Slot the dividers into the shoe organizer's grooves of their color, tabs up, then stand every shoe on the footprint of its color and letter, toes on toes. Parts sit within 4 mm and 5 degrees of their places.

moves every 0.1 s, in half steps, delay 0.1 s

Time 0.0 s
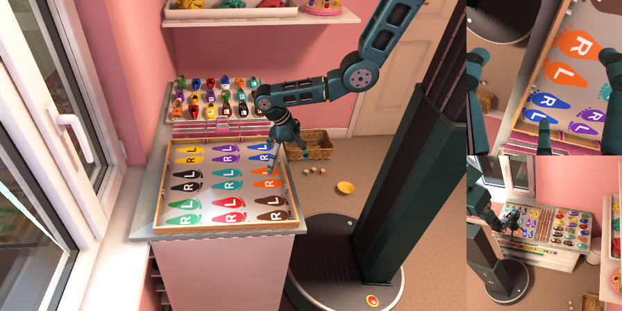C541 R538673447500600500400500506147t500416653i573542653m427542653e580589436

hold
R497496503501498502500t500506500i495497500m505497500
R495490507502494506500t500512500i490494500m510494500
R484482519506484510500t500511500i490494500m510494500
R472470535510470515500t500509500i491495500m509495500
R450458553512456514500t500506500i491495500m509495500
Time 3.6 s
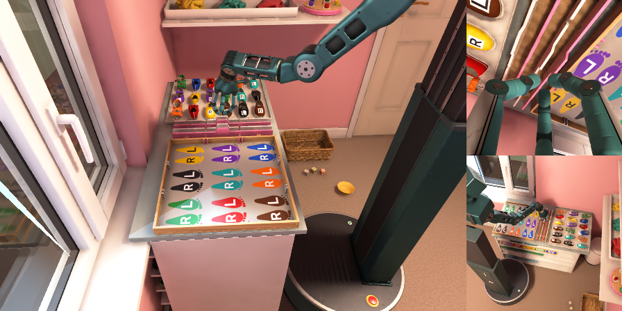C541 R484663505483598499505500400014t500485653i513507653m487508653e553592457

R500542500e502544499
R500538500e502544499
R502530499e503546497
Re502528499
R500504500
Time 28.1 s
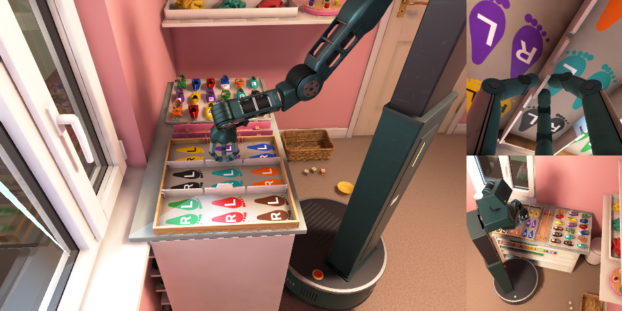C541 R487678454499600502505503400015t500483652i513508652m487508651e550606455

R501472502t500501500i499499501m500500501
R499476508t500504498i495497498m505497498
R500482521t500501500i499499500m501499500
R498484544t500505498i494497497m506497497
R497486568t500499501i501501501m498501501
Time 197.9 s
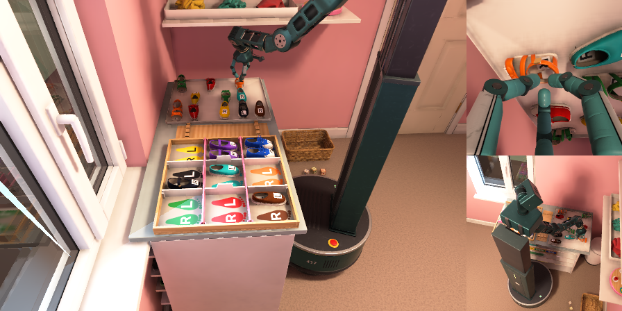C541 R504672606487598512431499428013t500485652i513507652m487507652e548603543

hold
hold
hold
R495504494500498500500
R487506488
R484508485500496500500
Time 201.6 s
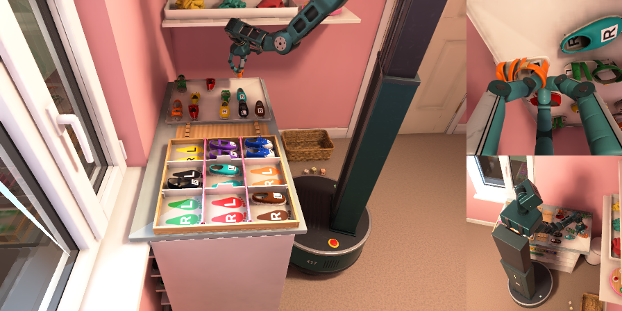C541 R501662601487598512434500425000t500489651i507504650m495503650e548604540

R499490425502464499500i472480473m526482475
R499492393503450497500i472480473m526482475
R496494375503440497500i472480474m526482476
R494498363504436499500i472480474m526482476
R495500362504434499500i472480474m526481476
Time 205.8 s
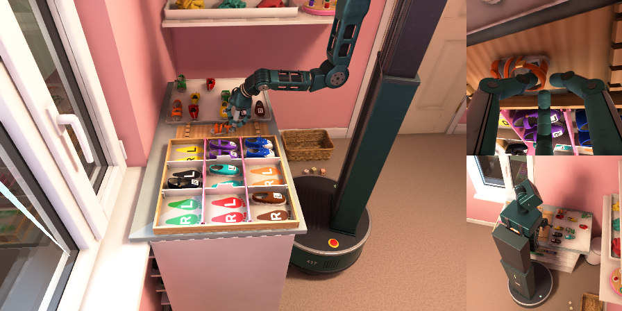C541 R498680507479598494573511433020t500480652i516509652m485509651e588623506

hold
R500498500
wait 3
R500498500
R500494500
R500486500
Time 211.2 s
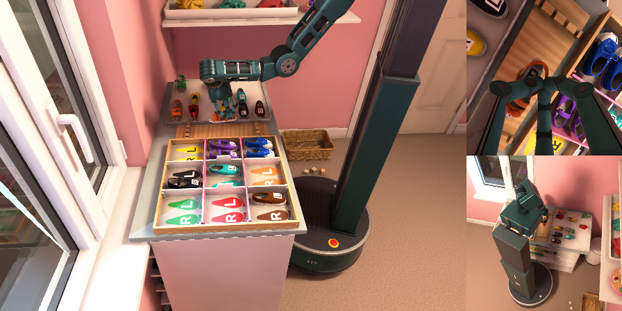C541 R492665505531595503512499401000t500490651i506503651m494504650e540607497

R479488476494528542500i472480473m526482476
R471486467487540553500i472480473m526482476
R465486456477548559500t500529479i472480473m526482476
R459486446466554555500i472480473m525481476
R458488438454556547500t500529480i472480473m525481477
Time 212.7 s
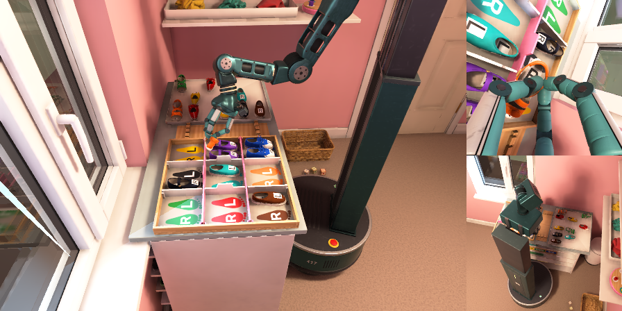C541 R477656454453570446414450510000t500490651i506503651m494504650e552614500

R560506441473564444500i474479474m524481478
R568512447480568446500i474479474m524481478
R576516454487570451500i474479474m524481478
R583520461493572451500i474479474m524481478
R589522469498574454500i474479474m524481478
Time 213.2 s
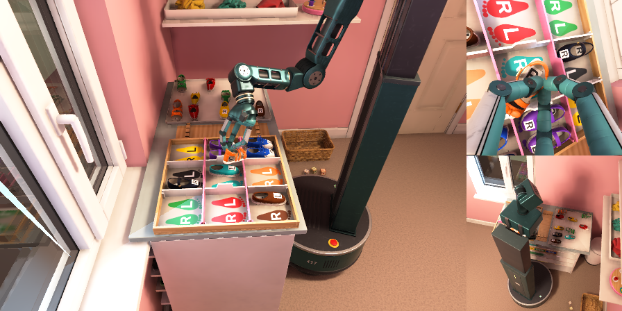C541 R494659440459582459426497567000t500490651i506503651m494504650e564619498

R587522476505574459500i474479474m523481478
R578520484508566469500i474479474m523481478
R562518489509554477500i474479475m523481479
R543518495505536485500i474479475m523480479
R527514498503522492500i474479475m523480479
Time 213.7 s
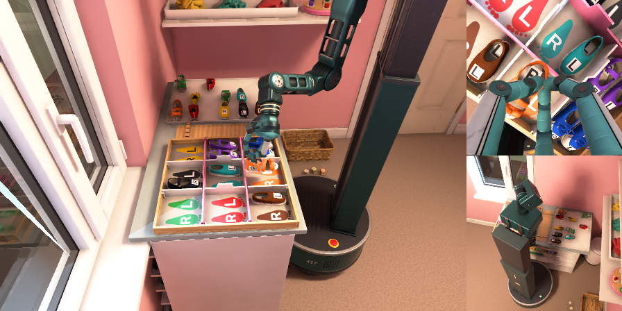C541 R513664436469594485475507597000t500490651i506503651m494504650e579622500

R513508500502510496500i475479475m523480479
Ri475479475m523480479
Rt500530478i475479475m523480479
Ri475479475m523480479
R500504503i475479475m522480479
R501524502502502496500i475478475m522480479
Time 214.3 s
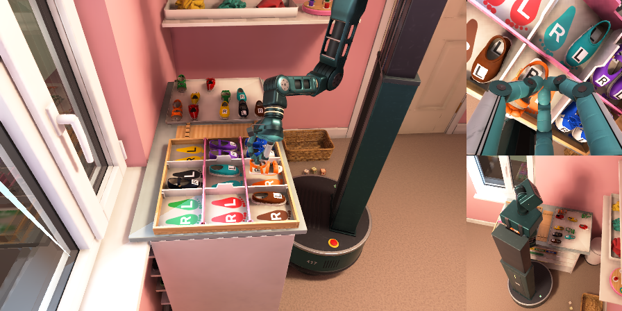C541 R516666436470595488482507598000t500490651i506503651m493504650e581622500

R501544502503504495500i475478475m522480479
R500550500502502496500i475478475m522480479
R500546500i475478475m522480479
R500540500i475478476m522480480
R501532502i476478476m522480480
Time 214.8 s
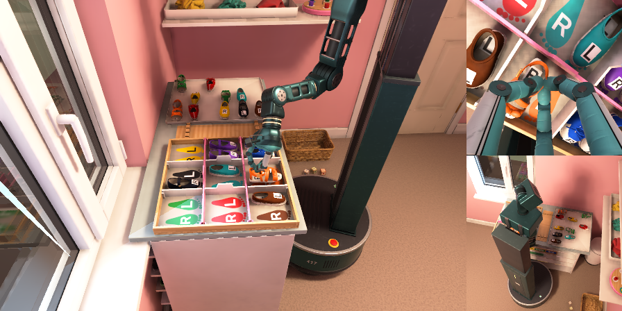C541 R516677436473596490483506598000t500490651i506503651m493504650e581622500

R501520502i476478476m522480480
R500512500i476478476m522480480
R500508500i476478476m522480480
Rt500524485i481483483m517484486
R500504500t500508496i493494495m506494496
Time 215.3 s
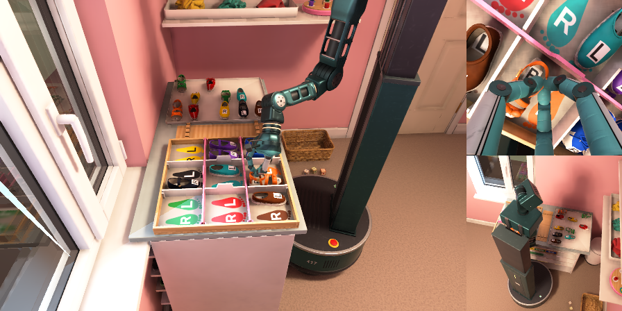C541 R516681436472595489483506598000t500490651i506503651m493504650e581622500

Rt500499500i501500500m499500500
Rt500499500
Rt500499500i501501500m499501500
Rt500499500i502501500m498501500
Rt500496499i506504500m495503500
Rt500494500i508505501m493504502
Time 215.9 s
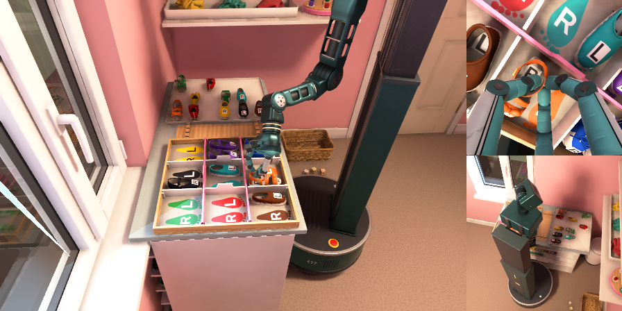C541 R516681436472595489483506598005t500486652i508505651m491505650e581622500

Rt500494500m492504502
Rt500498501m496502502
hold
hold
hold
hold
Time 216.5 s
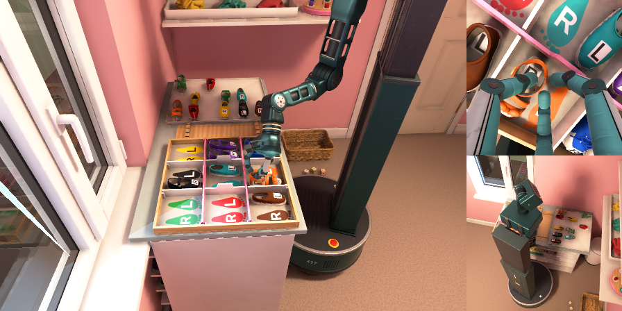C541 R516681436472596490483506598021t500481653i516509652m484509653e581622500

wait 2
R500496500
R500490500
R500484500
R500476500
R500466500
R500462503t500503500i498499500m503498500
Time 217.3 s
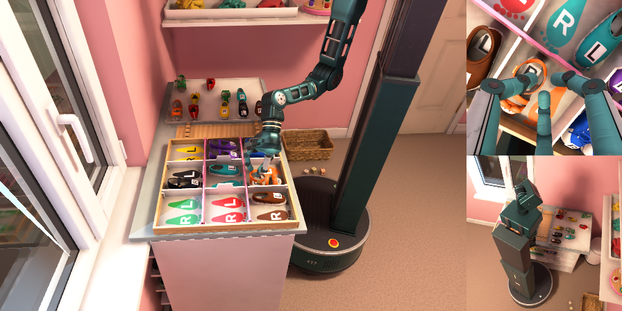C541 R516678436472596489483506598021t500481653i516509652m484509653e581622500

R496468511500504500500t500504499i496498499m505497498
R490478522500510497500t500513494i485491492m516491491
R478478545499518493500t500501500i499500500m501499500
R466472568499526490500t500506497i492496496m508495496
R457468594498536486500t500495503i505503504m494504504
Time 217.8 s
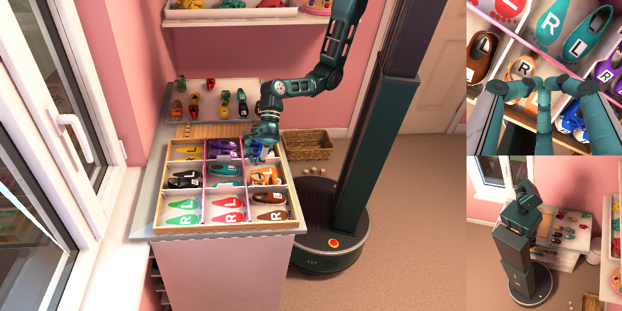C541 R514670441474596491490507599001t500490650i508505649m493504649e581622501

R450464611497542484500
R444464619495546485500
R442464620495546485500
R442464623494548484500
R442466623493548485500
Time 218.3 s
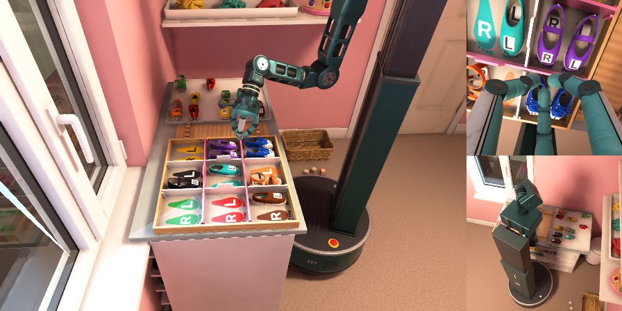C541 R501661469484599494527510596013t500485652i513507652m487507652e577622504

R442466623491548487500
R443466625491546489500
R445468623489546491500
R445468623488546489500
R443468625487548490500
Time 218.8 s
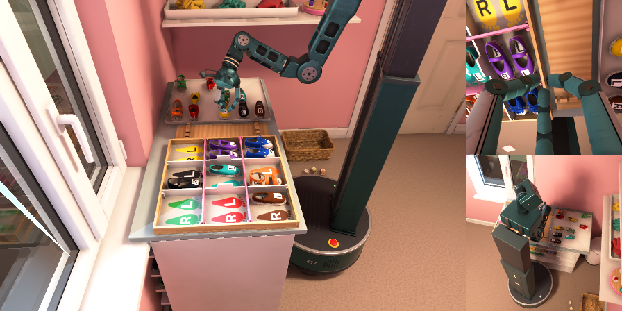C541 R487652501493599490565513575013t500485652i513507653m487507652e564619510

R442470623488548492500
R445470623488546495500
R445470623486546496500
R445472623485548497500
R445472623485548497500
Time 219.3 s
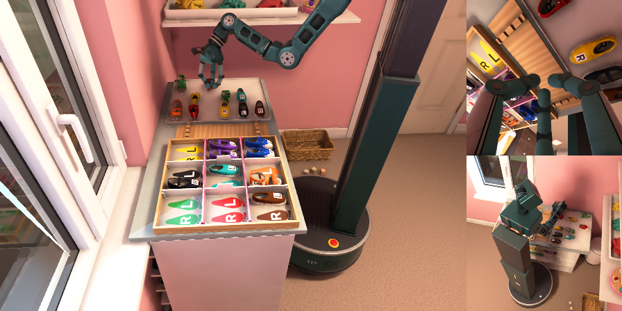C541 R472645532494598479591515540013t500485652i513507653m487507652e549610525

R446474625484546500500
R448476621486546502500
R455482607488540502500
R462486588490534503500
R474494559494524502500
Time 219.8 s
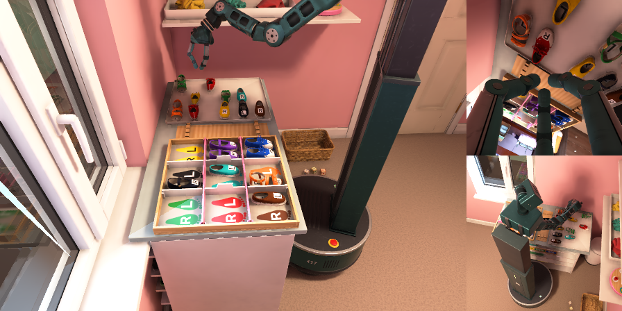C541 R458638563484594469599516498013t500485652i513507653m487507652e538596543

R483498533497514503500
R492500515
R498500504501502502500
hold
R500502497
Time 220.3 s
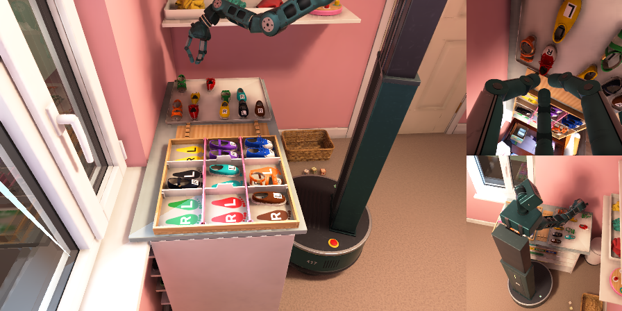C541 R454637572479592468597517486013t500485652i513507653m487507652e535590548

hold
R499508498e500506500
R500520500e500520500
R500534500e500534500
R500546500e500542500
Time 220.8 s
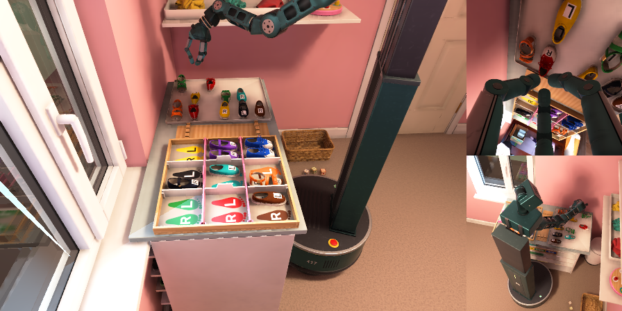C541 R454639572479593469597517486013t500485652i513507653m487507652e536592547

R500552500e500542500
R500548500e500540500
R500542500e500540500
R500538500e500542500
R500542500e500542500
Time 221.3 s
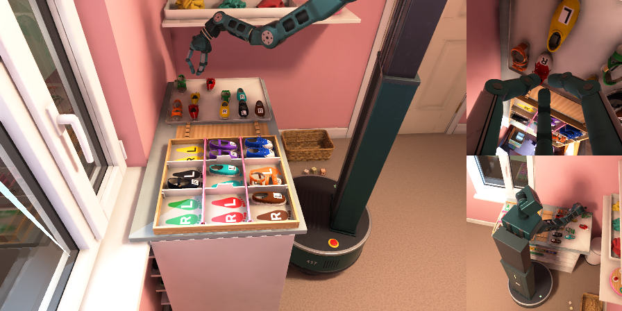C541 R454652572479592468597517486013t500485652i513507653m487507652e536602547

R500540500e500542500
R500542500e500542500
R500540500e500542500
R500540500e500542500
R500540500e500542500
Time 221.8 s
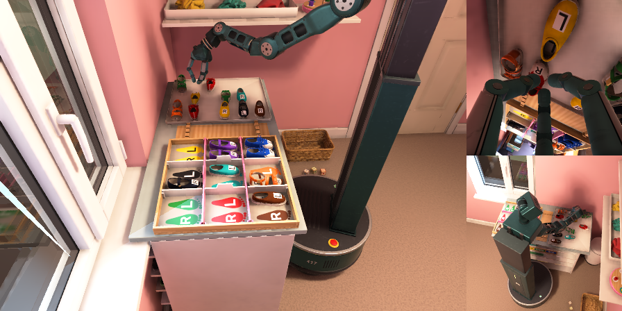C541 R454662572479593468597517486013t500485652i513507653m487507652e536613547

R500540500e500542500
R500534500e500542500
R500524500e500536500
hold
hold
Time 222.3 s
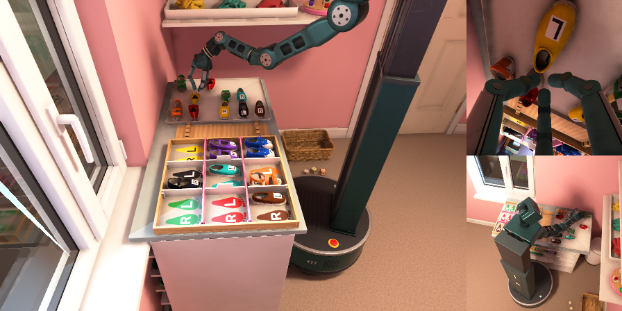C541 R454672572479593468597517486013t500485652i513507653m487507652e536624547

hold
hold
hold
R497520500
R496540498500502500500
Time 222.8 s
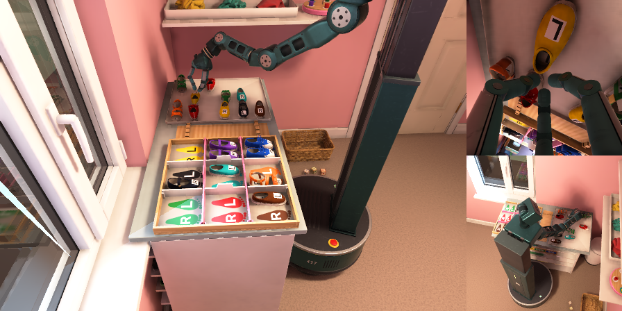C541 R454672572479593469597518486013t500485652i513507653m487507652e536624547

R497548500
R500546500
R500536500
R500528500t500503500i497499500m502499500
R500516500500500500500t500505500i496497500m504498500
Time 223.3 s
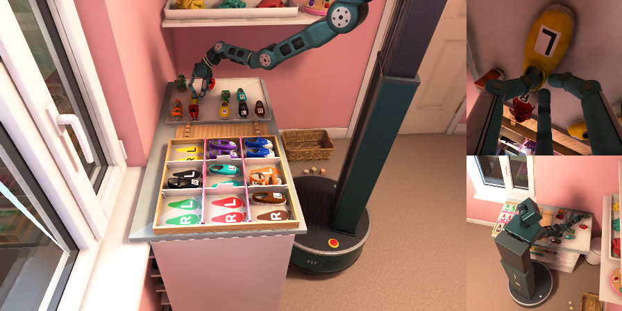C541 R453683572479593469597517485013t500485652i513507653m487507652e535624548

R500510500t500505500i495497500
Rt500499500i495497500m504497500
Rt500499500i495497500m504497500
Ri494497499m505497500
Rt500502499i497498498m501499499
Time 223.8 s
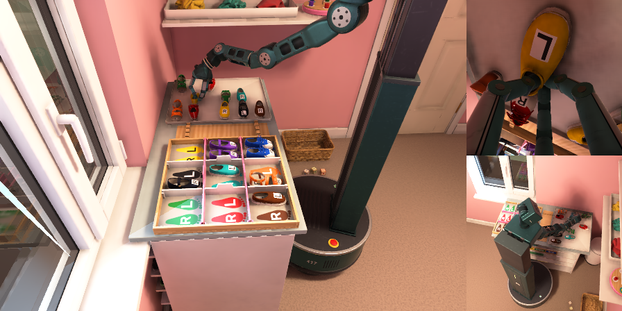C541 R453684572479592469597517485004t500486653i508505654m492504653e534623548

R499496498t500513493i484491488m514492489
R499490498t500524486i472484476m527485477
R500476500t500530480i465480466m533481468
R500462500
R500450500t500528481m532482470
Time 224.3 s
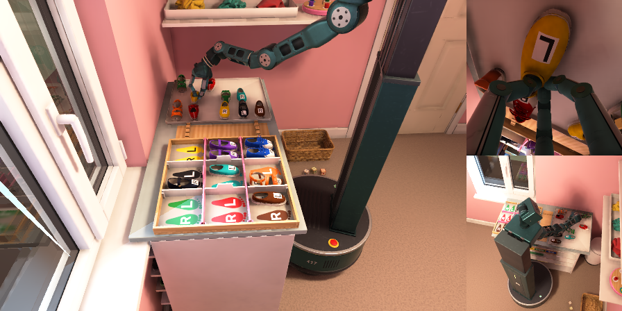C541 R453681572479592468597517485000t500489652i506503652m495503651e535623548

R500446500
R500454500
R500468500
R500484500
R500494500
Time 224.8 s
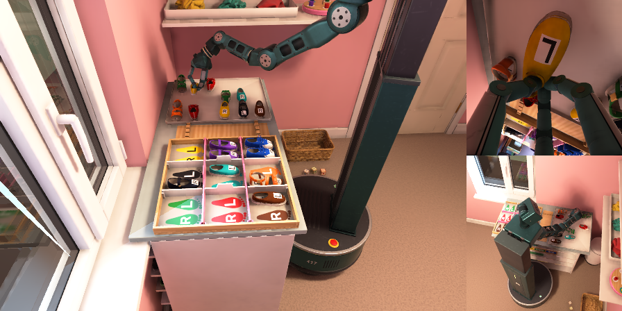C541 R453670572479592469597517485000t500490651i506503652m495503651e535624547

hold
hold
R500496503501494504500
R498492507505486509500
R496490511510472515500
R493488514517460520500
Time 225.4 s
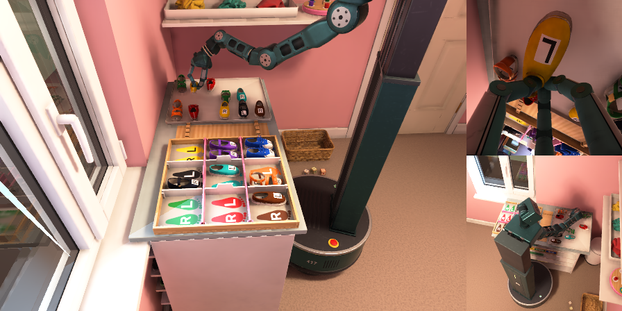C541 R453669573477592469597520490000t500490651i506503652m495503651e535623548

R493488519525446526500
R492488525533438530500
R492490525540434529500
R492490525546434526500
R494490524549438521500
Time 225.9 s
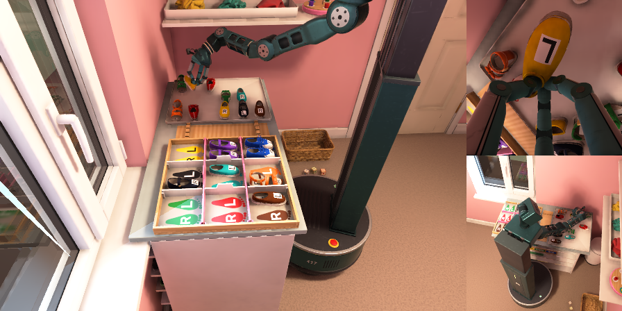C541 R451666578470593479583537541000t500490651i506503652m495503651e533615554

R495492522554440517500
R497492521557440512500
R498492523561442503500
R498490523561444495500
R501494520559444486500
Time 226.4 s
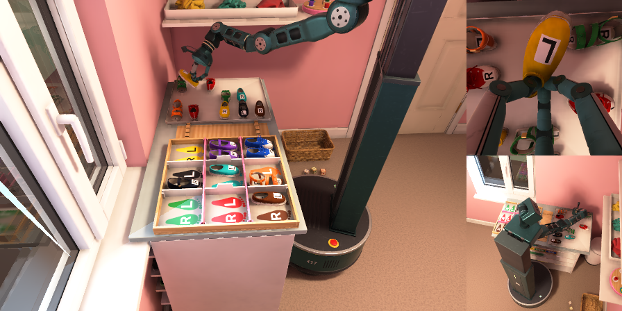C541 R450664585462592506542512590000t500490651i506503652m495503651e530610555

R506492519558444479500
R507494518556444473500
R511494517556446470500
R513494515554446467500
R519496513551446464500
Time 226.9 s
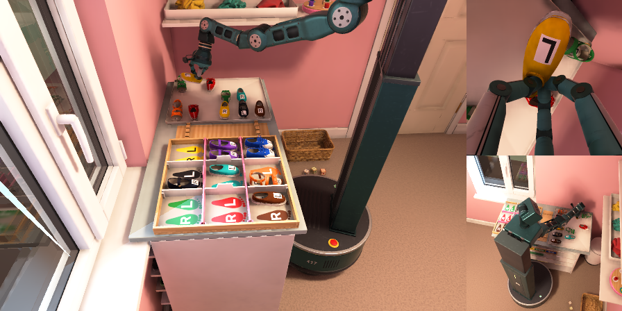C541 R451663591468588535491460591000t500490651i506503652m495503651e523606550

R519494513548444461500
R522496510540446458500
R522496507535448457500
R524498506526450460500
R522500505520452459500
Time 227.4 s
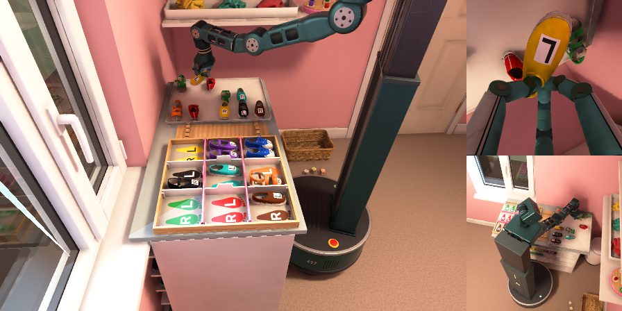C541 R457661594473580554436443552000t500490651i506503652m495503651e519606542

R521500506514454461500
R521502503510456463500
R523504502507456465500
R520506502503456466500
R521510503500454466500
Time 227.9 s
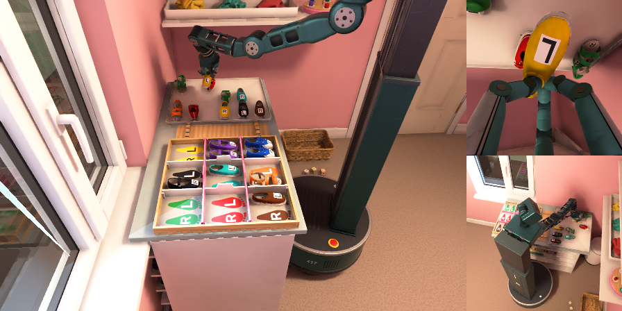C541 R462662595477581554407466512000t500490651i506503652m495503651e519609539

R523512502497450466500
R525518502493446464500
R525518502490442464500
R525520502488446468500
R524520501488452473500
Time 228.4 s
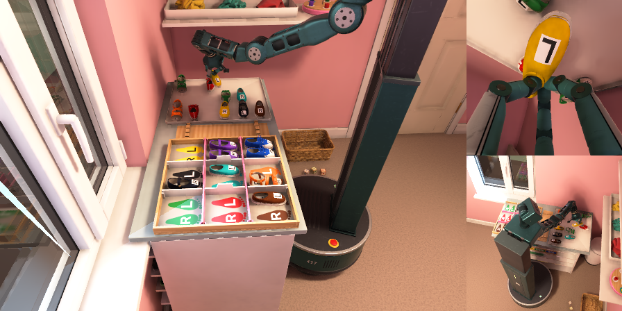C541 R468665596482590541405495468000t500490651i506503652m495503651e522614538

R516516500489464481500
R510512499492478488500
R504506499496490495500
hold
hold
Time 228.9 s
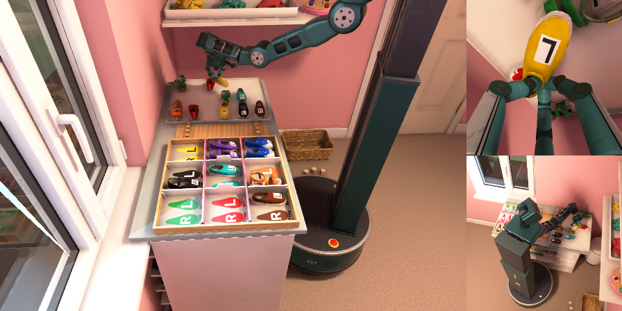C541 R472669596486595529418505443000t500490651i506503652m495503651e525618539

hold
B500500506
B500500517
B500500531
R497498497 B500500543
B500500554
